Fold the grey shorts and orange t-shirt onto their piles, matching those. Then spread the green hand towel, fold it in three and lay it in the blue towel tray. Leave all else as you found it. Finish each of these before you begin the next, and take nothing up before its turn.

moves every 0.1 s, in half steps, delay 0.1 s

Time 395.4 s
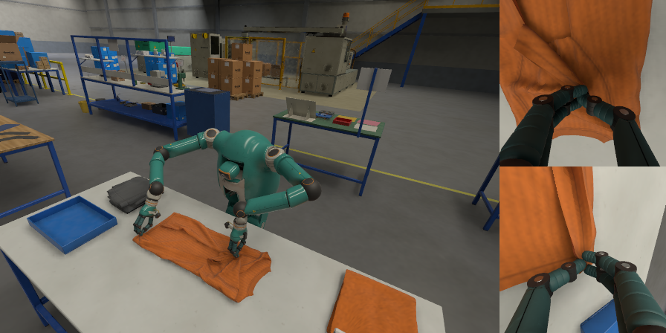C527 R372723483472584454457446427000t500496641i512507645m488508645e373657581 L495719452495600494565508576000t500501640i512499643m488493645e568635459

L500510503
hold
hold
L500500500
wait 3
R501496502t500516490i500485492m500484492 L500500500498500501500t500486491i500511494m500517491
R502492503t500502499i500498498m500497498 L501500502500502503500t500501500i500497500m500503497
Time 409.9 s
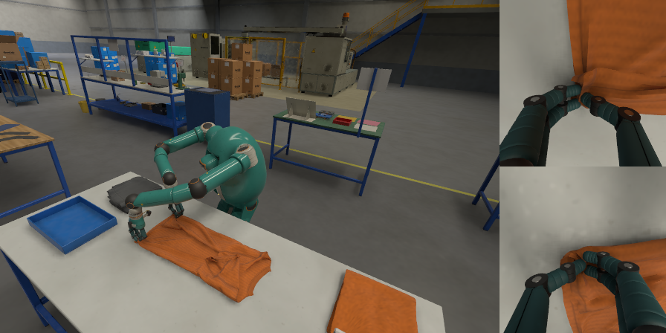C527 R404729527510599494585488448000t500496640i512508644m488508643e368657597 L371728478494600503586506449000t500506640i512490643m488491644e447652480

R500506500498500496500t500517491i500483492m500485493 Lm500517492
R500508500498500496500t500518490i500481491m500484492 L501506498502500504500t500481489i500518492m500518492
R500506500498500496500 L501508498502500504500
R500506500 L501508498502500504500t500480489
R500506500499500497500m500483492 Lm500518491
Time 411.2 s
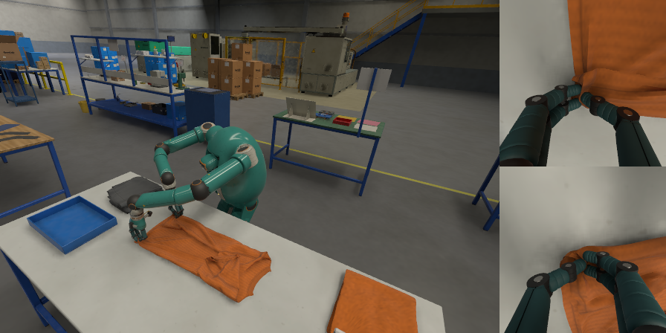C527 R404729527514599492584484448000t500496640i512508645m488508644e367658599 L371728478491599505585510448000t500506641i512490644m488491645e450653478

R504482498502500504500i500480490 L504482498495500497500
R505476496504498505500 L504476498495500497500
R507476497503498507500 L504476498496500495500
R507474497501500506500t500519489 L504476498494500494500
R505476496504500505500 L506476499494500494500t500479488
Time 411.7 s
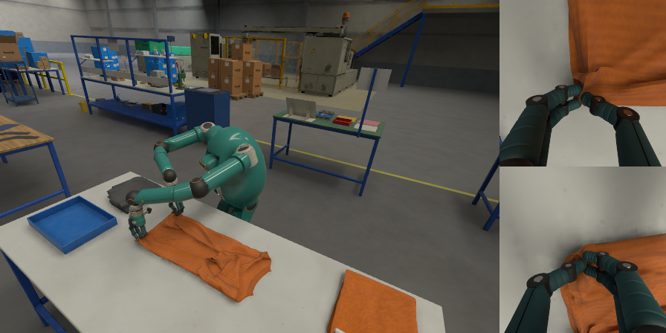C527 R405722526509599494585489449000t500496641i512508645m488508644e368654596 L373721477495600501586505448000t500506641i512491644m488491645e449649477

R505476496 L506478499496500495500
R504480498502500504500 L504482498496500495500
R503484499502500504500m500482491 L504486498t500479487i500519491m500519491
R501488498t500519488 L503490499498500499500
R501496498i500479490 Li500520491
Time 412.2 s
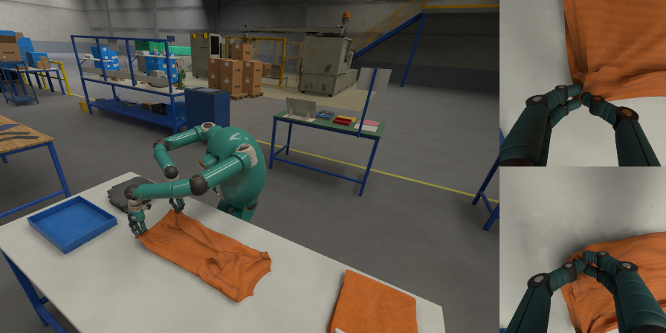C527 R406717525506600496585493449000t500496641i512508645m488508644e369650594 L374717476498600498586500448000t500505642i512491645m488492645e449646477

L500498500m500519490
hold
Li500520490
Rt500520488
hold
Ri500479489
hold
R506494499502500501500 L504496498
R511486495 L511488495
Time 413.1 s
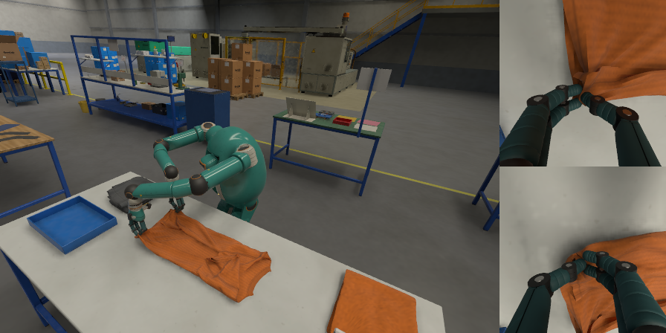C527 R406717525506600497585493449000t500496641i512508645m488507644e369650593 L374716476498600497586500448000t500506642i512491645m488492645e449645477

R518476490502500504500 L518476490502502501500
R527466489503500507500 L524466485503502502500
R533460486504500508500 L532460480504500505500
R537456484506500506500 L535456480504500505500
R538456482506500506500 L538456479505500503500e546470470
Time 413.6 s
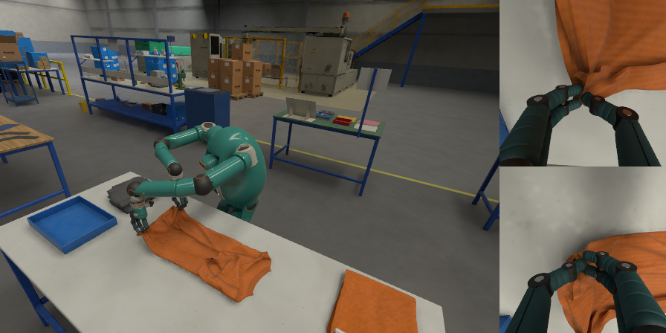C527 R413709522501600499586499448000t500496641i512508645m488507644e374644585 L380708473495600500585504448000t500506642i512491645m488492645e459640469

R539456480504500508500 L538456479505500503500
R539456480504500508500 L539456478503500502500
R540458479504500505500 L540458476503500502500
R540460479502500504500 L540458476503500502500
R542460480503500507500 L540460476503500502500
